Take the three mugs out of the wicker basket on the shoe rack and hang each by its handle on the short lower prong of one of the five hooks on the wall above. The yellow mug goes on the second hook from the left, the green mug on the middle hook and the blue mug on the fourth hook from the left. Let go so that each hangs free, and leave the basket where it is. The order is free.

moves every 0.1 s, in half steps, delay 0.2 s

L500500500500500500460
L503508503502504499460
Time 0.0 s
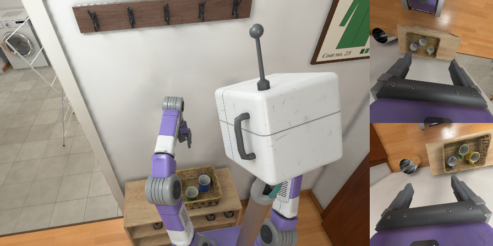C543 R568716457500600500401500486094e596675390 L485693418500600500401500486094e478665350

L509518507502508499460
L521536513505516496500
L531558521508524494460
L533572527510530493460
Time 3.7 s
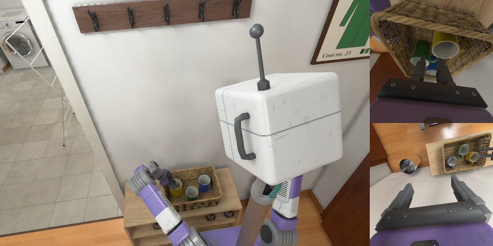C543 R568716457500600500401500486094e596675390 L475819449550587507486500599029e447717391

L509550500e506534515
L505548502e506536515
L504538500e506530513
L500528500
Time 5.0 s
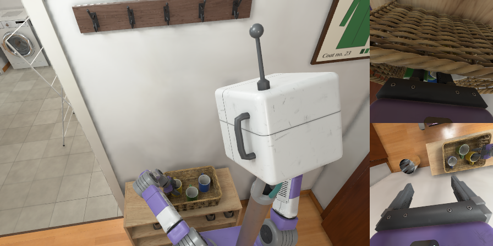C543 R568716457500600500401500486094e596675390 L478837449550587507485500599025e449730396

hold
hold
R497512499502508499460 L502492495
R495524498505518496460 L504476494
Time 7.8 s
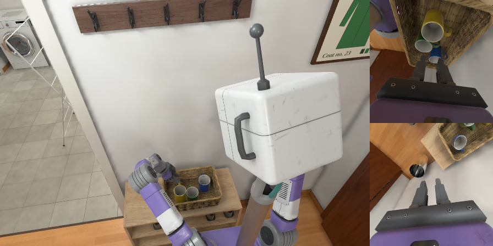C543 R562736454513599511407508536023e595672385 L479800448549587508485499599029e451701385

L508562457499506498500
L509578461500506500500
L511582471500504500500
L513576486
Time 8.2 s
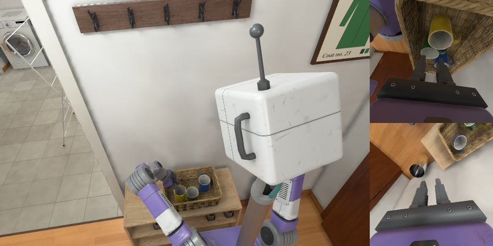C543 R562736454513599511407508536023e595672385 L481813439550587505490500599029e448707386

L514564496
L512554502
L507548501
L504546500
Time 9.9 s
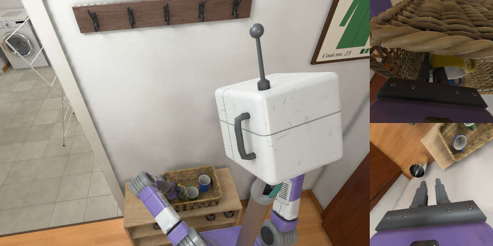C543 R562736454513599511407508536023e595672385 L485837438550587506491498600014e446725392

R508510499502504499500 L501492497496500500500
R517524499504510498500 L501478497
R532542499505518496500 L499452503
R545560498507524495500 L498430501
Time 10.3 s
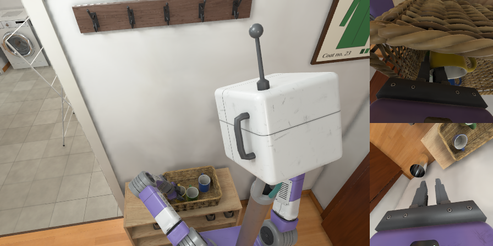C543 R563738454514598512408508538023e595672384 L485836437550587505490500600014e446724392

R550574496508530494500 L496408502
R548580495510534493500 L494396502
R538584492510534493500 L493390505e516422467
R526586491510534493500 L493392505e520426465
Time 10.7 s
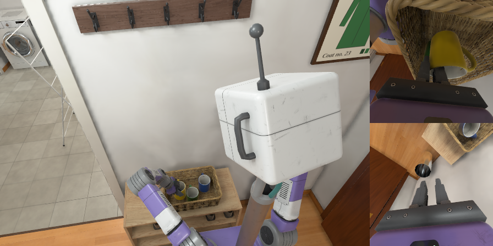C543 R574753453521597513419510558023e597672384 L484817438549587504490500600014e448709387

R510588487510534493500 L492392506503500503500
R493588483510534493500 L486392508505496507500
R472588481510534493500 L482392510510494513500
R459586481508534494500 L481394511512492519500
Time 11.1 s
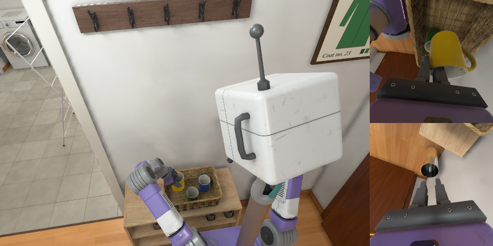C543 R576772451529595514437508577023e593675390 L482794439547588507489498599014e452693379

R446582480508530494500 L479396516517488523500
R437574479508528494500 L477400517517486525500
R425564478507524495500 L474404516518486527500
R419558478507522495500e424544531 L475408513519488529500
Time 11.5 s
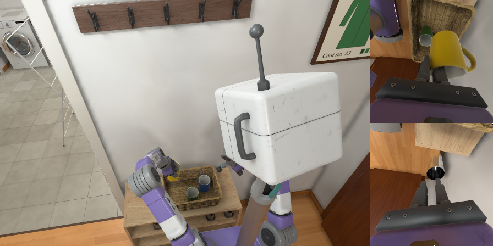C543 R567788447536592512454506589023e583680398 L478775442534592518483487598014e458682369

R414552478505518496500 L476408515519488529500
R411546480506516498500 L476408515519486529500
R407540481506514498500 L476408515519486529500
R404538480504512498500 L475404513519486529500
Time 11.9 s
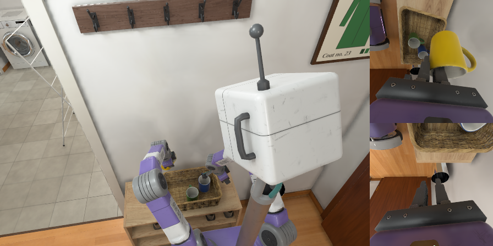C543 R550800443541591510468504595023e566690404 L473755445512594532478471593014e465672358

R404534480502510499500 L475400513519486529500
R404530480502508499500 L476394515520486531500
R403526481504508498500e436554493 L477392512519486529500
R401524482504506498500 L477392512519486529500
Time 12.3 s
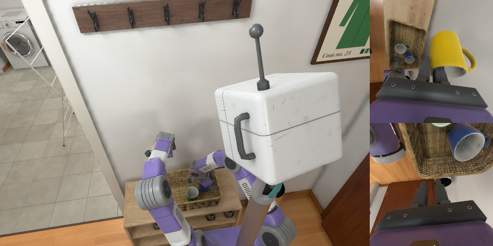C543 R530808439543590508477502597023e549700405 L467734447488589545477454585014e470667349

R403520483502506499500 L475394513519486529500
R409518485 L477394512520486531500
R427514488501502502500 L479394511520488531500
R448508490 L478396510520488531500
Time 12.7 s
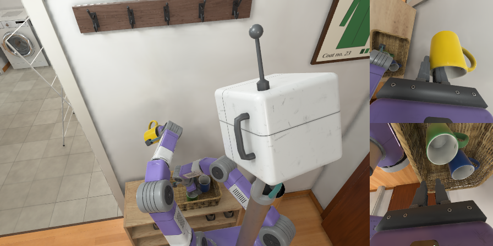C543 R506813434545589508482501598023e532715401 L461709450462575554480436574014e472666344

R472504495500502500500 L478398510519486529500
L480398509519486529500
L481400511520486531500
L480402509520486531500
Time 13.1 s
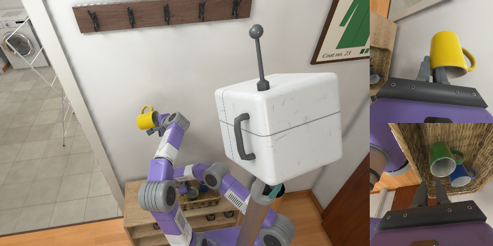C543 R499815433545589507483501599023e528721399 L457689452444559558487425564014e474665345

L483408507518488527500
L485418505515488524500
L488442503511490519500
L493464503507494512500
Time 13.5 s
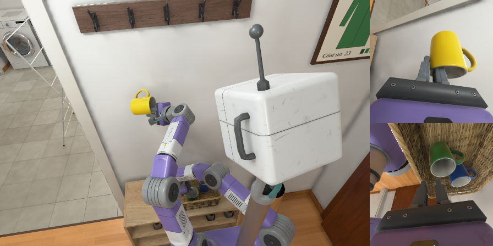C543 R499814433545589507483501599023e528721399 L453669454429539558498415553014e476665349

L496482502505498507500
hold
hold
hold
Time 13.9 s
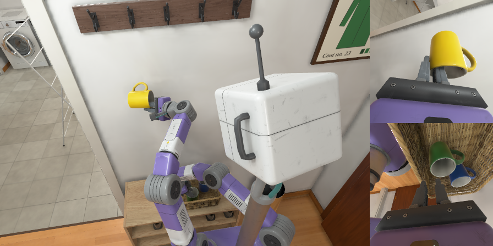C543 R499815433545589507483501599023e528721399 L452663454424530557502413549014e477666351

R505510502502498499500
R511522504
R517542504500496500500
R520556507
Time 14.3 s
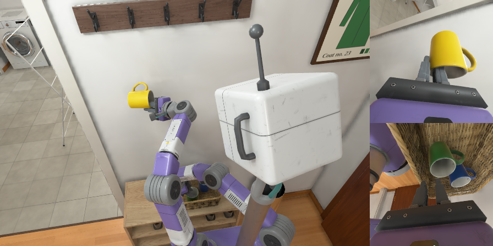C543 R500816433545589508483500598023e528721399 L452663454424530557502413549014e477665351

R519560505
R512554503e502534510
R507550501e501536508
R504548500
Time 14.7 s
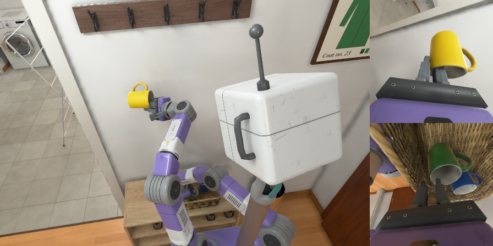C543 R504827434545589508481500598023e528726401 L452663454424530557502413549014e477666351

R504542500
R503530501
R500514500 L502498499
R500504500
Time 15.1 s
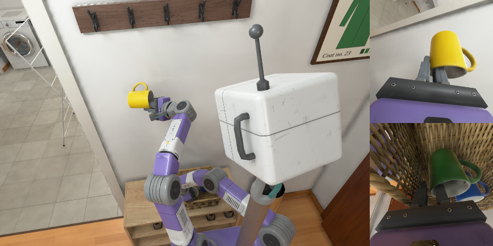C543 R505837435545589508481500598023e527734402 L452663454424530557502413549014e477666351

hold
R500500500500498500477
L500498500501500502500
hold
hold
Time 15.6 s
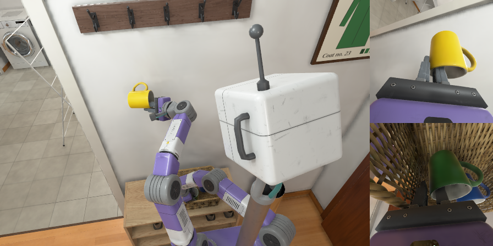C543 R505838435545589509481500598023e527736402 L452663454424530557502413549014e477665351

hold
hold
hold
hold
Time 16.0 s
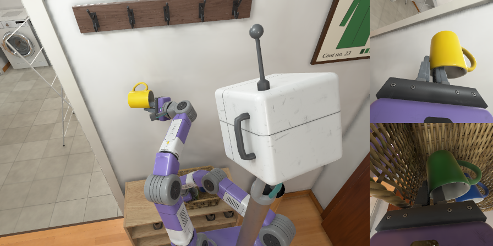C543 R505837435545589510481499598014e527735402 L452663454424530557502413549014e477665351

R502500495 L500496500
R502494495e503494503 L500488500e502488499
R502482495e503484503 L502478499e501476497
R500468500e501470502 L502466499e499464498
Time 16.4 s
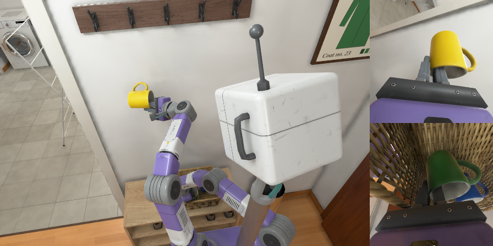C543 R505837435544589510481498598014e527735402 L452662454424530557502413549014e477666351

R498456501e500456500 L502458499e500460500
R498446501e500446500 L499448498e501458502
R498444501e500444500 L499446498e501458502
R500448500e500448500 L502448499e501458502
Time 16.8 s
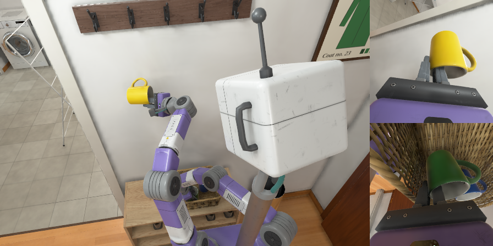C543 R505830435545589508480501598014e527726402 L452655454424530557502413549014e478657351

R500454500e500454500 L502454499e500458500
R500456500e499456498 L500456500e500458500
R500458500e499458498 L499460498e499458498
R500458500e500456500 L499458498e499458498
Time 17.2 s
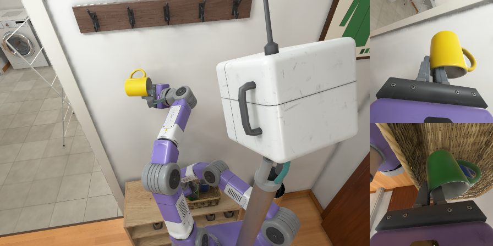C543 R505820435545589509480501598014e527718402 L452645454424530557502413549014e478650352

R500458500e500458500 L501458497e499458498
R498456501e500456500 L502456499e500458500
R498456501e499456498 L500456500e500458500
R500456500e499454498 L500456500e500458500
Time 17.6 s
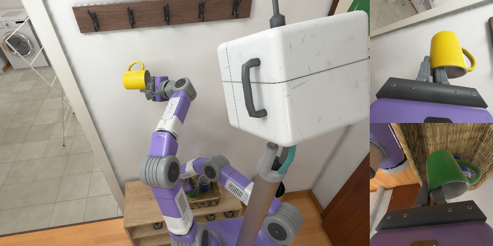C543 R505812435545589509480500598014e527710402 L452637454424530557502413549014e478641351

R500456500e500454500 L502456499e500458500
R500456500e500456500 L502456499e500458500
R500456500e500456500 L500456500e500458500
R500458500e500456500 L499458498e499458498
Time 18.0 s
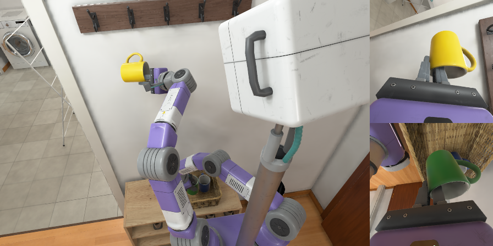C543 R505803435545589509480500598014e527700402 L452627454424530557502413549014e478632352

R500460500e500458500 L501458497e501458497
R500460500e499458498 L501458497e501458497
R500460500e499458498 L502460499e500458500
R499464498503500501500e499464498 L500466500e497458499
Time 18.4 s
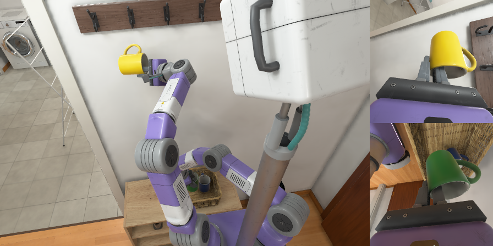C543 R505794435545589509480500598014e527692402 L452619454424530557502413549014e478623351

R499476498e500474500 L500476500e498466496
R500488500e500488500 L500486500e499482498
Re498498501 L502494499
hold
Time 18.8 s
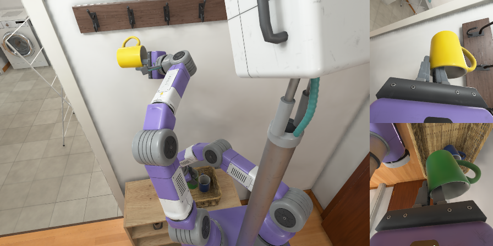C543 R505787435545589509480500598014e527684402 L452612454424530557502413549014e477614351

hold
hold
L503484501502500499500
L506470504502498495500
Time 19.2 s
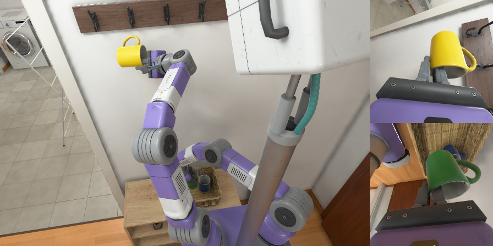C543 R505787435545589509480500598014e527684402 L452611454424530557502413549014e477614351

L509456516501498493500
L507450527502498495500
L502460536503498497500
L497474543
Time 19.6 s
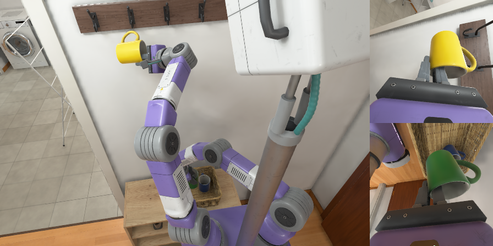C543 R505787435545589509480500598014e527684402 L453606456424533557498413549014e479615355

L493486540
L494494535
L497498528
L498502525
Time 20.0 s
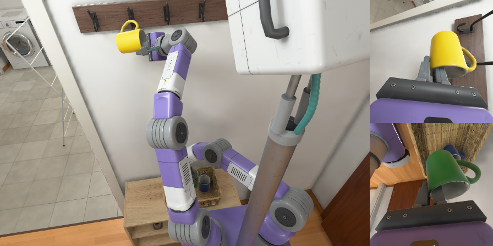C543 R505787435545589509480500598014e527684402 L452601464425534556496412548014e485618368

L497506523
L497508523
L498508520
L499512518503498501500
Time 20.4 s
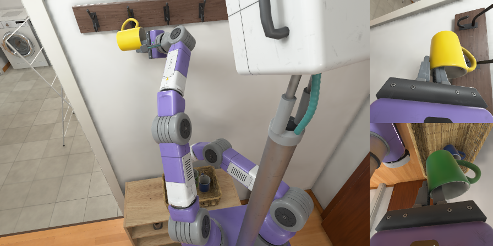C543 R505787435545589509480500598014e527684402 L452602470425534556496412548014e487622374

L499512518510494502500
L500512520517492504500
L503512523520488502500
L503512523524486500500
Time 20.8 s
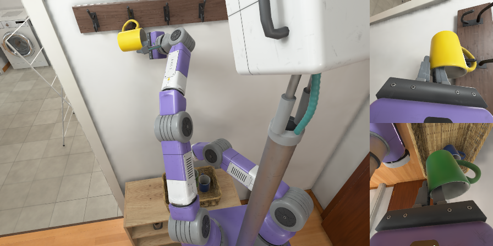C543 R505787435545589509480500598014e527684402 L451604474423532555496411545014e488624378

L505512526529484501500
L503512527531484502500
L504510524529486501500
L502508521522488499500
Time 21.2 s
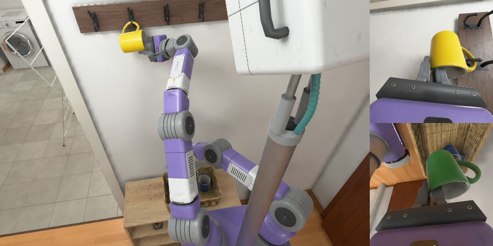C543 R505787435545589509480500598014e527684402 L451607480418522552492404528014e490627382

L502502510513492499500
hold
hold
L499498498
